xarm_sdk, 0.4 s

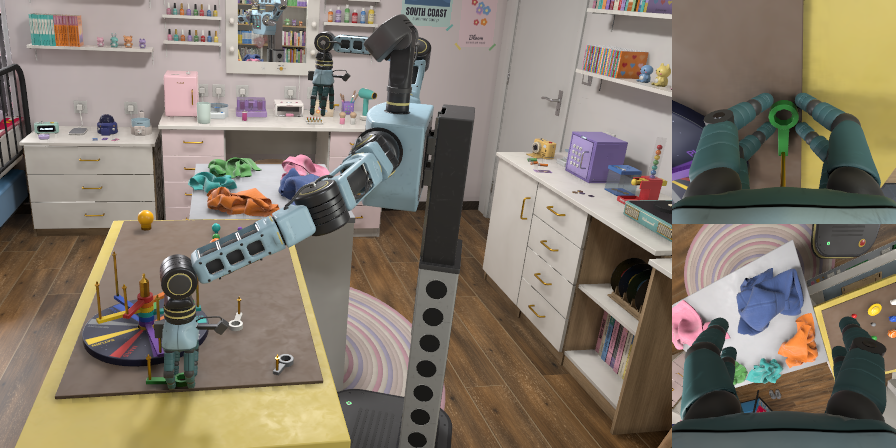R 354 -443 371, 0 0 -100, 0 100 0, 112, tips 19 -66 131, 19 66 131, -19 66 131, -19 -66 131. L 353 672 23, 0 0 -100, -31 95 0, 22, tips 19 19 132, 19 -19 132, -19 -18 131, -19 22 131. Base. Camera -134 1639 766, 18 -92 -36, -98 -22 5
right.set_servo_cartesian([353.6, -442.6, 371.0, -179.9, 0.1, -180.0])
right.set_gripper_position(850)
right.move_thumb(18.6, -65.9, 131.2)
right.move_index(18.6, 65.7, 131.2)
right.move_middle(-18.6, 65.7, 131.2)
right.move_ring(-18.6, -65.7, 131.2)
left.set_servo_cartesian([353.3, 672.0, 23.1, -179.9, -0.1, -162.2])
left.set_gripper_position(166)
left.move_thumb(18.8, 19.1, 132.1)
left.move_index(18.6, -18.9, 131.6)
left.move_middle(-18.6, -17.8, 131.1)
left.move_ring(-18.6, 22.0, 131.3)
base.move(0.0, 0.0, 0.0)

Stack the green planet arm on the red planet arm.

right.set_servo_cartesian([353.9, -442.1, 371.2, -179.9, 0.2, -180.0])
left.set_servo_cartesian([353.5, 671.9, 21.0, -179.9, -0.1, -162.3])
left.set_gripper_position(20)
left.move_thumb(18.8, 18.4, 130.9)
left.move_index(18.6, -10.3, 131.7)
left.move_middle(-18.6, -10.1, 131.1)
left.move_ring(-18.6, 21.6, 131.2)
